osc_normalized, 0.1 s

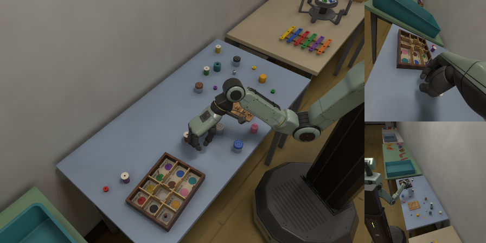R 593 -223 82, 3 3 -100, 100 -6 3, 12, tips 19 41 148, 31 72 150, 9 72 150, -13 48 80. Base. Camera 916 355 1025, -25 -59 -77, -90 43 -4

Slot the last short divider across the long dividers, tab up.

[-0.136, -0.056, -0.002, 0.003, 0.008, -0.107, 0.78, 0.000, 0.000, 0.000, 0.000, 0.000, 0.000, 0.000, 0.000, 0.000, 0.000, 0.000, 0.000, 0.000, 0.000, 0.000]
